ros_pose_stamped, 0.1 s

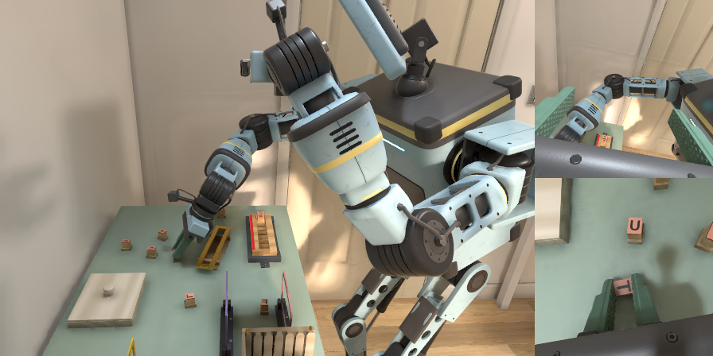R 650 -132 29, 52 -4 -85, -10 -99 -1, 19. L 464 59 530, -25 -94 -22, -97 25 2, 110. Base. Camera 737 743 651, -32 -85 -42, -94 34 4
right_pose: {position: {x: 0.6498, y: -0.1320, z: 0.0294}, orientation: {x: 0.961, y: -0.050, z: 0.272, w: 0.007}}
right_gripper: {position: 0.0190}
left_pose: {position: {x: 0.4639, y: 0.0586, z: 0.5300}, orientation: {x: 0.483, y: -0.613, z: 0.376, w: 0.499}}
left_gripper: {position: 0.1100}
base: {forward: 0.0000, left: 0.0000, turn_left: 0.000}

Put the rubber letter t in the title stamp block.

right_pose: {position: {x: 0.6485, y: -0.1325, z: 0.0414}, orientation: {x: 0.961, y: -0.050, z: 0.272, w: 0.007}}
right_gripper: {position: 0.0089}
base: {forward: 0.0000, left: -0.0001, turn_left: 0.000}
